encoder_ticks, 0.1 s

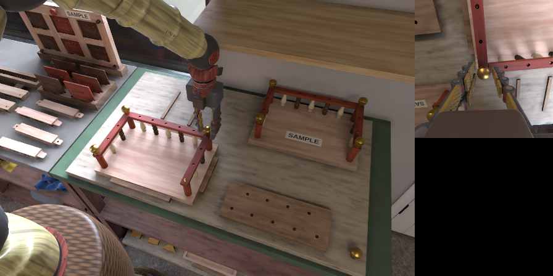R joints 37 17 33 88 0 41 161, 490 -343 948, 0 0 -100, 31 95 0, 35. Torso joints 252. Camera -93 -439 1623, 62 11 -77, 11 -99 -5
2468,2240,2426,3052,2050,2519,3879,35,252

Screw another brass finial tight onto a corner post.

2468,2240,2425,3051,2050,2521,3565,35,252
